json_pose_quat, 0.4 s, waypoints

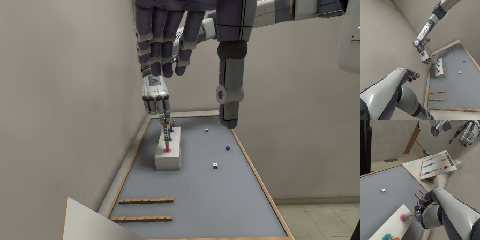R 564 -189 189, -1 -1 -100, -23 97 -1, 3, tips 15 37 124, 24 56 125, 6 55 125, -10 40 63, -21 39 57. L 479 150 363, 11 -23 -97, -40 88 -26, 96, tips 15 12 123, 21 -106 124, 4 -106 125, -13 -107 122, -28 -104 102. Base. Camera 493 349 408, 3 -92 -39, -100 -1 -7
{"right": {"position": [0.564, -0.189, 0.189], "rotation": [0.007, 0.114, -0.993, 0.005], "gripper": 0.003, "thumb": [0.015, 0.037, 0.124], "index": [0.024, 0.056, 0.125], "middle": [0.006, 0.055, 0.125], "ring": [-0.010, 0.040, 0.063], "little": [-0.021, 0.039, 0.057]}, "left": {"position": [0.479, 0.150, 0.363], "rotation": [0.029, -0.210, 0.969, -0.127], "gripper": 0.096, "thumb": [0.015, 0.012, 0.123], "index": [0.021, -0.106, 0.124], "middle": [0.004, -0.106, 0.125], "ring": [-0.013, -0.107, 0.122], "little": [-0.028, -0.104, 0.102]}, "base": [0.000, 0.000, 0.000]}

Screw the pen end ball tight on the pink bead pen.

{"right": {"position": [0.563, -0.188, 0.189], "rotation": [0.003, -0.235, -0.972, 0.004], "gripper": 0.000, "thumb": [0.017, 0.051, 0.120], "index": [0.022, 0.049, 0.123], "middle": [0.005, 0.048, 0.122], "ring": [-0.010, 0.040, 0.058], "little": [-0.020, 0.039, 0.053]}, "left": {"position": [0.479, 0.151, 0.364]}, "base": [0.000, 0.001, 0.000]}
